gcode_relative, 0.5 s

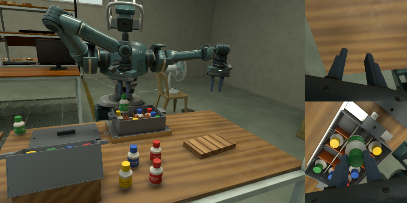R 334 -82 205, 1 0 -100, -65 -76 0, 27. L 388 413 225, -1 0 -100, -35 -94 0, 33. Base. Camera 1243 -317 492, -87 37 -32, 37 93 6

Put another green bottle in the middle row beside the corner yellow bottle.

T1 G91 G1 X-11.0 Y-7.3 Z-1.3 A0.0 B0.0 C0.0 S20.8
